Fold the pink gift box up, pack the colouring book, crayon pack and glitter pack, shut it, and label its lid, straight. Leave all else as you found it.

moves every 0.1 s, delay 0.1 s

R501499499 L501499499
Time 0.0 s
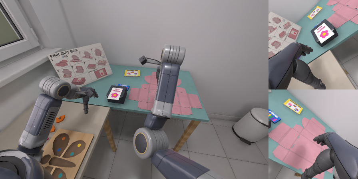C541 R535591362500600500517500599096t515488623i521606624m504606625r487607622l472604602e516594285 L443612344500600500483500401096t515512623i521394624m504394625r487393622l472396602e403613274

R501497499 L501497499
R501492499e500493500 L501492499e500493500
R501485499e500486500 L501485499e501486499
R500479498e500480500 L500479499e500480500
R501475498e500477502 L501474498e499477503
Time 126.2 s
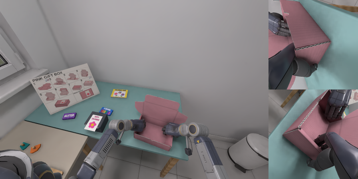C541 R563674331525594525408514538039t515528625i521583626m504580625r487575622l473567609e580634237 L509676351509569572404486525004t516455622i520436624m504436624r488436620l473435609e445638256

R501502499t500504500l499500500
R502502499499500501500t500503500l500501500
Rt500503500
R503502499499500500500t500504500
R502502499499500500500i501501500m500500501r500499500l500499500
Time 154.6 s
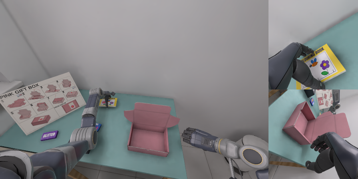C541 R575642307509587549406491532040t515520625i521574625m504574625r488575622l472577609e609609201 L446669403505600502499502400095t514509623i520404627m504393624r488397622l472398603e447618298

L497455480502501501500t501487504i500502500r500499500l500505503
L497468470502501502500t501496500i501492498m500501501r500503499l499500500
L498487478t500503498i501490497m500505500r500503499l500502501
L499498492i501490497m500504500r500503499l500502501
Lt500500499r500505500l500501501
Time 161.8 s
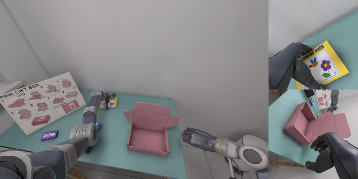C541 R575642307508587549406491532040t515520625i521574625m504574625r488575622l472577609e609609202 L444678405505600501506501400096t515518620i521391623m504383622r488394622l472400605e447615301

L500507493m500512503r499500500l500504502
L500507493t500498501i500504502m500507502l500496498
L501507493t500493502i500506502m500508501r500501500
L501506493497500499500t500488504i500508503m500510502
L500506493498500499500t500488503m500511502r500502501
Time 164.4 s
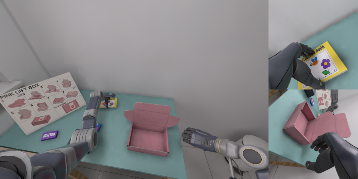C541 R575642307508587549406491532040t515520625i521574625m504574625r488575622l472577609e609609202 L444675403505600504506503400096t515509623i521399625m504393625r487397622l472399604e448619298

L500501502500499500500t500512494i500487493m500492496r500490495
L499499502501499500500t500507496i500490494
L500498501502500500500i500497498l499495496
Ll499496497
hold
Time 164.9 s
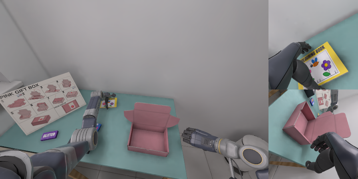C541 R575642307508587549406491532040t515520625i521574625m504574625r488575622l472577609e609609201 L444676404505600505507505400096t515521618i521384618m504384620r487384616l473391599e448619298

L499499500i500501501
hold
L499500500
L500504501497499500500
L500507503494499499500
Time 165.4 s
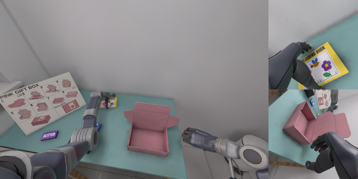C541 R575642307509587549406491532040t515520625i521574625m504574625r488575622l472577609e609609202 L444676404505600506507505400096t515521618i521385619m504384620r487384616l472389597e448618298

L500504503
L499501500498500500500
hold
hold
L500499499t500497502i500504502m500503502r500502502l500507505
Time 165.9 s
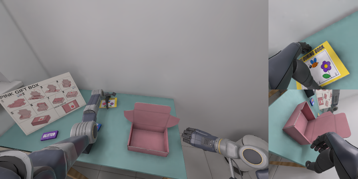C541 R575642307508587549406491532040t515520625i521574625m504574625r488575622l472577609e609609201 L444678405506600499508499400096t515521618i521385619m504384620r487384616l472389597e447614303

Lt500496503i500506503m500505503r500504503l500510507
Li500505503m500505503r500504503
Lt500499501i500504503m500505503r500506503
Lt500501499i500504502m500505503r500506503l500503502
Li500506503m500506503r500506502
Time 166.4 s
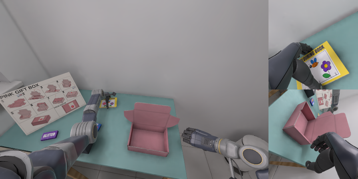C541 R575642307508587549406491532040t515520625i521574625m504574625r488575622l472577609e609609202 L444677406505600500508500400096t515518620i521391622m504388623r487389620l472398604e447613303

Li500505502m500507502r500505501l500503502
Lm500508501r500506500l500504502
Li500498499r500505500l500504502
Lr500505500
Lm500504501r500499500l500504502
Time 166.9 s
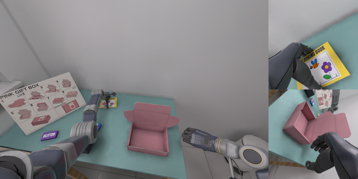C541 R575642307508587549406491532040t515520625i521574625m504574625r488575622l472577609e609609202 L444677406505600501508500400096t515520619i521396625m504392624r487398621l473404607e447614303

Ll500504502
Ll500504502
Li500498500m500498500r500501500l500499500
Lt500492503i500504501m500501500l499490496
hold
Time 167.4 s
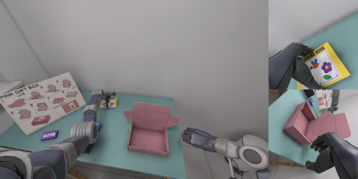C541 R575642307508587549406491532040t515520625i521574625m504574625r488575622l472577609e609609202 L444677406505600501508500400096t515521618i521396625m504392624r487398621l473409609e447614303

Lt500491503i500505502m500503501r500502501l500494497
Lt500492502i500506502m500504501r500504501l500498499
Lt499491502i500508502m500505501
L500502498500500500500t499491502i500510503m500504501
hold
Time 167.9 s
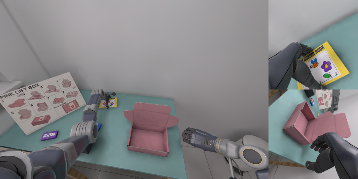C541 R575642307508587549406491532040t515520625i521574625m504574625r488575622l472577609e609609202 L444677406505600500508500400096t516516621i521396625m504394624r487397621l473401605e447613303

Lt499489503i500511503r501505501
hold
Lt498487503i500513503m500503501
Lt498485503
L500502497
Lt499484503i500514503m500504500r500506501
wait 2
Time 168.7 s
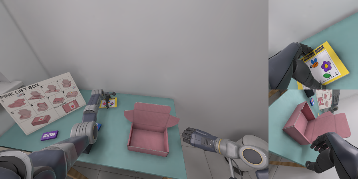C541 R575642307508587549406491532040t515520625i521574625m504574625r488575622l472577609e609609202 L444677406505600500508500400096t515515621i521396625m504395625r487396621l473401605e447614303

hold
L500503498502500500500
L500504498503500500500
L500504497504500500500
L500505497504500500500
L500505498503500500500
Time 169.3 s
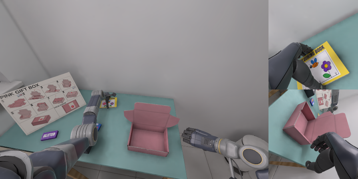C541 R575642307508587549406491532040t515520625i521574625m504574625r488575622l472577609e609609202 L444677406505600504508503400096t515516621i521396625m504395624r487396621l473401605e447615301

Lt498485503i500516504m500503501
L500502498
L500500498
L500499498500500500500
L500497498
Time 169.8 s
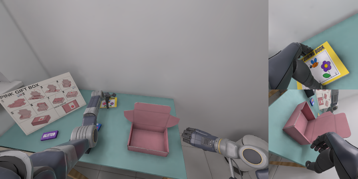C541 R575642307508587549406491532040t515520625i521574625m504574625r488575622l472577609e609609202 L445677405505600504508504400096t515516621i521395625m504395625r487396621l473401605e448617300

L500494499
L499493500500500500500
L499495500
hold
L500498499
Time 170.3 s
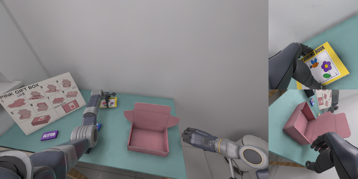C541 R575642307509587549406491532040t515520625i521574625m504574625r488575622l472577609e609608201 L444675405505600503508503400096t515516621i521396625m504396625r487397621l473401605e448616300

hold
L500497499t498486503r501507502
L500491500
L499482501499500500500
L499469501
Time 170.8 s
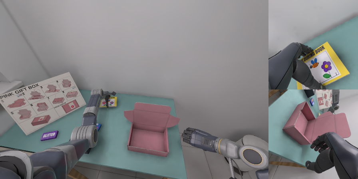C541 R575642307509587549406491532040t515520625i521574625m504574625r488575622l472577609e609609201 L445673405505600503508503400096t515516621i521396625m504396625r488397622l473401605e448617300

L499460498m500501500r500505501
L497461487501501501500
L495467474502502502500
L494476463503502502500
L495483456503502502500
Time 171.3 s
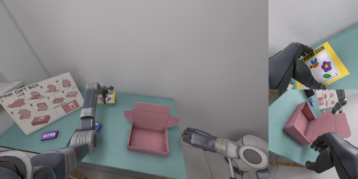C541 R575642307508587549406491532040t515520625i521574625m504574625r488575622l472577609e609609201 L443654398503600505506505400096t515517621i521396625m504396625r487397622l473401605e448620296

L500489451503503502500
L506491450504503501500
L510493450504503500500
L511495451504503499500
L509496450505503499500
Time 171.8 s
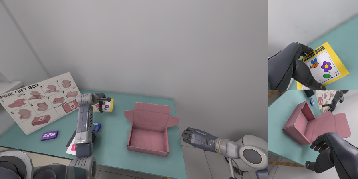C541 R575642307508587549406491532040t515520625i521574625m504574625r488575622l472577609e609609202 L445649373501599513501513401096t515517621i521396625m504396625r487397622l473401605e449634273

L505497449506503499500
L500498449506503499500
L497499449506504500500
L499500452507504500500t498487503i499516504r501506501
L504501455506504499500
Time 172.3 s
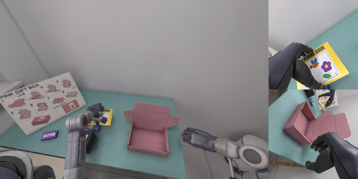C541 R575642307508587549406491532040t515520625i521574625m504574625r488575622l472577609e609609202 L447647347503597525495525403096t515517621i521396625m504396625r487397622l473401605e453639244

L514501462504504499500
L524501469503503499500
L535502476501503499500t502486502i500501499m500504501r499500500l500501500
L542502481499503499500t502489502m500504501r499499499
L536502487499503499500t501507500i501487497m500505500r499501499l500505502
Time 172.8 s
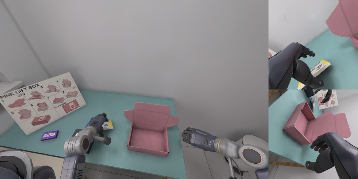C541 R575642308508587549406491532040t515520625i521574625m504574625r488575622l472577609e609609202 L460648330506595530489531405077t515499625i520414629m504399626r488402623l473403606e455633218

L518501493t500503499m500504499r500502499l499505502
Lt500501499i501488497m500504500r500504500l499506502
Lt500498500i500493498m500505500r500504500l499505501
L499500499t500496500i500495498m500505500r500505500l499502500
Li500492498m500505500r500504500l499499499
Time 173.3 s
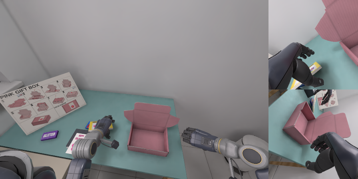C541 R575642308508587549406491532040t515520625i521574625m504574625r488575622l472577609e609609202 L467648327508595530488530405080t515500625i521405627m504406625r487407622l473416611e454631214

Lt500497500i500491498m500505500r500504500l499497498
Lt500497500m500505500r500505500l499497498
Lm500505500r500505500l499497498
Lt500497500m500505500r500505500l499492498
Lt500497500m500505500r500505500
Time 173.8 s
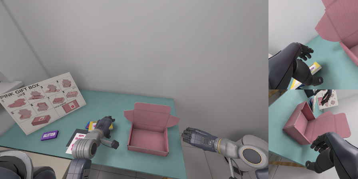C541 R575642308508587549406491532040t515520625i521574625m504574625r488575622l472577609e609609202 L467648327508595529488530405074t515495625i521399626m504414625r487414622l473417611e454631214

Lm500505500r500505500
Lt500497500m500505500r500505500
Lm500505500r500505500
Lt500497500m500505500r500505500
Lt500497500m500505500r500505500
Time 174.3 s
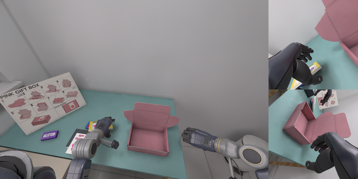C541 R575642308508587549406491532040t515520625i521574625m504574625r488575622l472577609e609609202 L467648327508595529488530405066t515491625i521398626m504422625r487422622l472410609e454631214

Lm500505500r500505500
Lt500497500m500505500r500505500
Lt500497500m500505500r500505500
Lt500497500m500505500r500505500
Lt500497500m500505500r500506500
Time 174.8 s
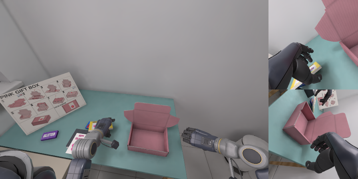C541 R575642308508587549406491532040t515520625i521574625m504574625r488575622l472577609e609609202 L467648327508595529488530405058t515487625i521398626m505430625r488430622l472410609e454631214

Lt500496500m499505500r500506500
Lm499505500r500506500
Lt500496500m500505500r500506500
Lt500496500m500506500r500506500
Lt500496500m500506500r500506500
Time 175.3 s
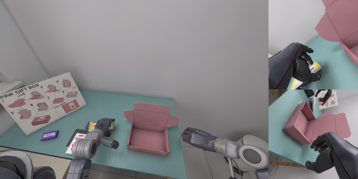C541 R575642308508587549406491532040t515520625i521574625m504574625r488575622l472577609e609609202 L467648327508595529488530405049t515482625i521398626m504438626r488439622l472410609e454631214

Lt500495500m500506500r500506500
Lt500495500m500506500r500506500
Lt500495500m500506500r500505500
Lt500495499m500505499
Lt500495499
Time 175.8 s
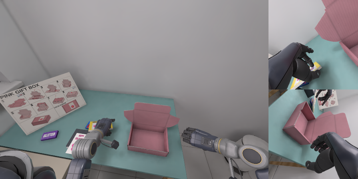C541 R575642308508587549406491532040t515520625i521574625m504574625r488575622l472577609e609609202 L467648327508595529488530405037t515475625i521398626m504447626r488448622l472410609e454631214

Lt500496500m500502500
hold
Lt499497500
Lt499496500
hold
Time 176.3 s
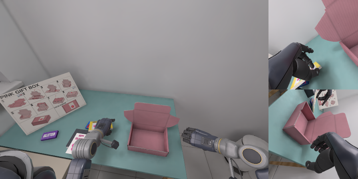C541 R575642308508587549406491532040t515520625i521574625m504574625r488575622l472577609e609609202 L467648327508595529488530405031t515470624i521398626m504450626r488449622l472410609e454631214

Lt500496500
Lt500496500
Lt500496500
Lt500496500
Lt500496500
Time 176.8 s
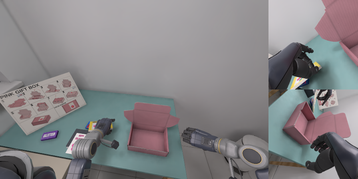C541 R575642308508587549406491532040t515520625i521574625m504574625r488575622l472577609e609609202 L467648327508595529488530405025t515464625i521398626m504450625r488449622l472410609e454631214

Lt500496500
Lt500496500
Lt500496500
Lt501493498i500503501m500502499r500481500
Lt500500499i500498500m500500499r500484500
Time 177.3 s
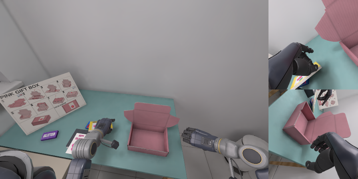C541 R575642308508587549406491532040t515520625i521574625m504574625r488575622l472577609e609609202 L467648327508595529488530405019t515458625i521398626m504450626r488448622l472410609e454631214

Lt500499500i500502500r500505499l501505500
Li500501499r500506499
Lr500507499l500504500
Lr500506500l500505500
Lr500504500l500505500
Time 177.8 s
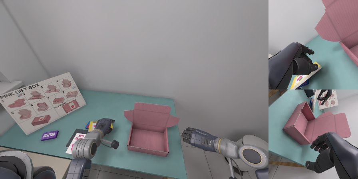C541 R575642308508587549406491532040t515520625i521574625m504574625r488575622l472577609e609609202 L467648327508595529488530405015t515457625i520405627m504449625r487443621l472415609e454631214

Lt500501499i501493498r500499500l500506500
Lt500493497i500496499m500502499r500480500l500507500
Lt501486494i500501500m501504498r500481500
Lt502483493i500505501m501505498
Lt501488494
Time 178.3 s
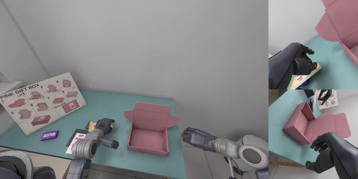C541 R575642308508587549406491532040t515520625i521574625m504574625r488575622l472577609e609609202 L467648327508595529488530405005t517449621i520406628m504450624r487430622l472425609e454631214

Lt499503501i500494499m500501500
Lt498506503
Lt499499499i500498499m500501499
Lt499499500i500499500m500500499
Lt498508503i500494498m500497501
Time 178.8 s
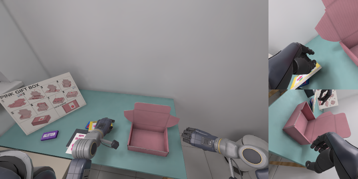C541 R575642308508587549406491532040t515520625i521574625m504574625r488575622l472577609e609609202 L467648327508595529488530405000t517444619i520407628m504453623r487428622l472426609e454631214

Lt498511505i501491498
hold
Lt498506502
hold
Li500499500
hold
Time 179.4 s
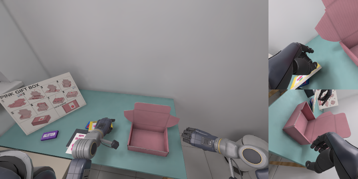C541 R575642308508587549406491532040t515520625i521574625m504574625r488575622l472577609e609609202 L467648327508595529488530405010t517451622i521400626m505452624r487428622l472426609e454631214

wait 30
Le489500501
Le481501501
Le480500502
Le481500502
Le481499503
